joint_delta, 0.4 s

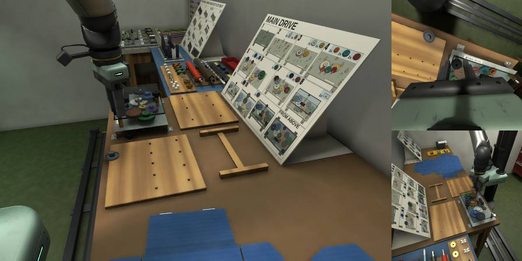R joints -9 31 62 109 -32 59 -120, 296 388 85, 0 0 -100, -42 91 0, 31. Torso joints 397. Base. Camera 365 -201 362, 19 83 -53, 97 -23 -2

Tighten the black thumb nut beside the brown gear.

R499501499498499501499490 B500500500
